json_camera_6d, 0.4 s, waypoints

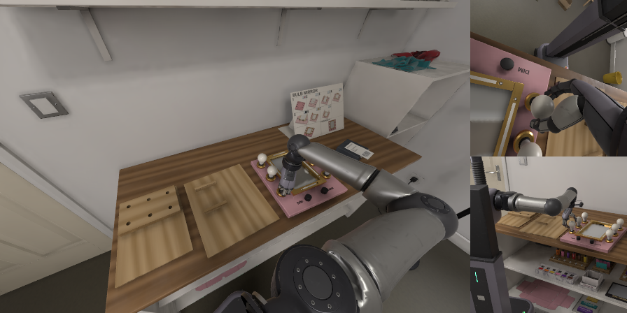R 203 112 638, 4 32 95, -20 93 -30, 50, tips 13 8 105, 20 71 105, 5 71 105, -8 34 55. Base. Head -40 43. Camera 610, 0 -73 -68
{"arm": {"position": [0.203, 0.112, 0.638], "rotation": [0.980, 0.175, -0.098, -0.197, 0.932, -0.304], "gripper": 0.050, "thumb": [0.013, 0.008, 0.105], "index": [0.020, 0.071, 0.105], "middle": [0.005, 0.071, 0.105], "ring": [-0.008, 0.034, 0.055]}, "base": [0.000, 0.000, 0.000], "head": [-0.700, 0.749]}

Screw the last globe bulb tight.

{"arm": {"position": [0.204, 0.112, 0.638], "rotation": [0.934, -0.192, 0.300, 0.281, 0.915, -0.288], "gripper": 0.026, "thumb": [0.013, 0.015, 0.105], "index": [0.020, 0.064, 0.105], "middle": [0.005, 0.065, 0.105], "ring": [-0.008, 0.034, 0.055]}, "base": [0.000, 0.000, 0.000], "head": [-0.700, 0.749]}
